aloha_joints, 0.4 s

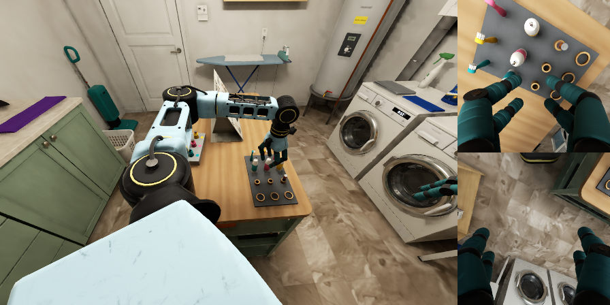R joints 108 12 -96 57 -74 97 135, 565 -71 286, 0 0 -100, 0 100 0, 112, tips 19 -66 131, 19 66 131, -19 66 131, -19 -66 131. L joints 87 71 -90 107 88 -88 126, 451 335 138, -1 0 -100, 0 -100 0, 30, tips 18 23 131, 19 -23 131, -19 -23 131, -19 23 131. Torso joints 754. Base. Head 59 45. Camera 96 71 595, 36 60 -71, 86 -52 0
[1.515, 1.240, -1.573, 1.860, 1.535, -1.530, 2.195, 0.27, 0.018, 0.023, 0.131, 0.019, -0.023, 0.131, -0.019, -0.023, 0.131, -0.019, 0.023, 0.131, 1.880, 0.213, -1.680, 1.003, -1.294, 1.697, 2.364, 1.00, 0.019, -0.066, 0.131, 0.019, 0.066, 0.131, -0.019, 0.066, 0.131, -0.019, -0.066, 0.131, 0.754, 0.000, 0.000, 0.000, 1.027, 0.793]

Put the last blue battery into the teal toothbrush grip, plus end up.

[1.456, 1.003, -1.654, 1.712, 1.478, -1.401, 2.316, 0.27, 0.018, 0.023, 0.131, 0.019, -0.023, 0.131, -0.019, -0.023, 0.131, -0.019, 0.023, 0.131, 1.886, 0.210, -1.678, 1.001, -1.292, 1.703, 2.364, 1.00, 0.019, -0.066, 0.131, 0.019, 0.066, 0.131, -0.019, 0.066, 0.131, -0.019, -0.066, 0.131, 0.751, 0.000, 0.000, 0.000, 1.026, 0.793]
